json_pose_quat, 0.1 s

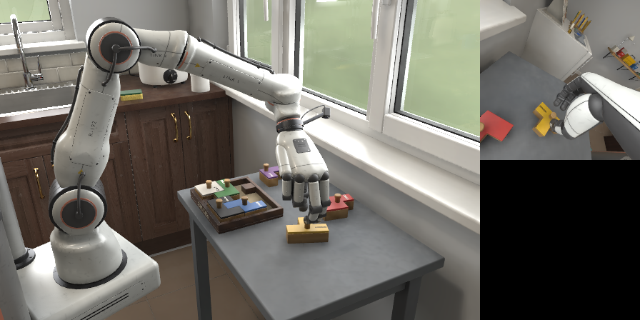R 477 -330 84, -1 0 -100, -49 -87 0, 34, tips 21 39 177, 34 94 178, 9 94 178, -14 57 94, -30 56 84. Camera -263 -865 616, 64 66 -40, 71 -70 -3
{"arm": {"position": [0.477, -0.330, 0.084], "rotation": [0.000, 0.967, -0.255, -0.006], "gripper": 0.034, "thumb": [0.021, 0.039, 0.177], "index": [0.034, 0.094, 0.178], "middle": [0.009, 0.094, 0.178], "ring": [-0.014, 0.057, 0.094], "little": [-0.030, 0.056, 0.084]}}

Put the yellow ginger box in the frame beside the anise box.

{"arm": {"position": [0.477, -0.330, 0.071], "rotation": [0.004, 0.966, -0.258, -0.007], "gripper": 0.024, "thumb": [0.021, 0.044, 0.177], "index": [0.034, 0.088, 0.178], "middle": [0.009, 0.089, 0.178]}}
